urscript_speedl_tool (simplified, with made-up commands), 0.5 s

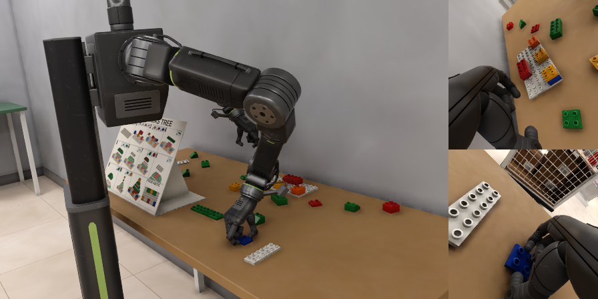R 7 509 996, 1 100 0, -78 1 -63, 19, tips 13 15 90, 14 57 91, 6 36 63, -9 34 55, -18 33 50. L 56 394 1515, 1 100 0, -75 0 66, 28, tips 13 -11 90, 13 -67 92, 5 -37 63, -8 -34 55, -18 -33 50. Base. Camera 506, -2 25 97, 100 8 0

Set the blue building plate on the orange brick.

right: speedl(in_tool([0.000, 0.000, 0.000, 0.00, 0.00, 0.00]), a=5)
right: rq_move(249)
right: set_thumb([0.002, 0.028, -0.006])
right: set_index([0.005, -0.018, -0.010])
right: set_middle([0.000, -0.001, -0.009])
right: set_ring([0.000, 0.000, -0.006])
right: set_little([0.001, -0.001, -0.003])
left: speedl(in_tool([0.000, 0.000, 0.000, 0.00, 0.00, 0.00]), a=5)
left: rq_move(165)
left: set_thumb([0.000, 0.000, 0.000])
left: set_index([0.000, 0.000, 0.000])
left: set_middle([0.000, 0.000, 0.000])
left: set_ring([0.000, 0.000, 0.000])
left: set_little([0.000, 0.000, 0.000])
set_base([0.000, 0.000, 0.000])
